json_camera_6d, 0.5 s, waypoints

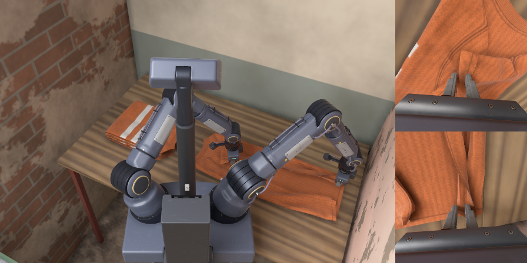R 627 222 1620, 8 58 81, 44 -75 49, 16. L 162 132 1697, 8 58 81, -6 -81 59, 19. Base. Camera 1340, 0 -70 -71
{"right": {"position": [0.627, 0.222, 1.620], "rotation": [-0.892, -0.320, 0.318, 0.444, -0.751, 0.489], "gripper": 0.016}, "left": {"position": [0.162, 0.132, 1.697], "rotation": [-0.995, 0.098, 0.028, -0.063, -0.808, 0.585], "gripper": 0.019}, "base": [0.000, 0.000, 0.000]}

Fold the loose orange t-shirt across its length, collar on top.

{"right": {"position": [0.600, 0.263, 1.584], "rotation": [-0.898, -0.311, 0.311, 0.440, -0.648, 0.622], "gripper": 0.026}, "left": {"position": [0.165, 0.177, 1.658], "rotation": [-0.998, 0.054, -0.045, -0.070, -0.715, 0.696], "gripper": 0.028}, "base": [0.000, 0.000, 0.000]}
